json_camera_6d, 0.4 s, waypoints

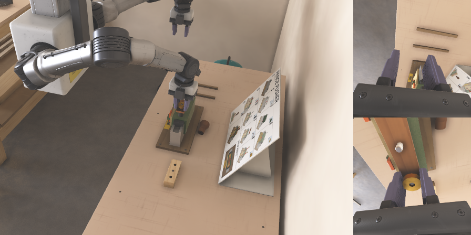R 19 -48 1379, -6 77 63, 94 26 -22, 27. L 18 -381 1641, -6 77 63, 97 20 -16, 42. Base. Camera 989, 6 -77 -63
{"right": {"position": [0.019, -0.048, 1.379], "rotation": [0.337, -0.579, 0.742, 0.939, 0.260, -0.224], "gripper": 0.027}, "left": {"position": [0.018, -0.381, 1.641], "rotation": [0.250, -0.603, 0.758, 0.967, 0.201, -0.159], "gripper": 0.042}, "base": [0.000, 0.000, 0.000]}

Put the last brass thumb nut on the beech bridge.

{"right": {"position": [0.019, -0.048, 1.379], "rotation": [0.342, -0.579, 0.740, 0.938, 0.263, -0.227], "gripper": 0.042}, "left": {"position": [0.018, -0.381, 1.641], "rotation": [0.252, -0.603, 0.757, 0.966, 0.202, -0.161], "gripper": 0.042}, "base": [0.000, 0.000, 0.000]}
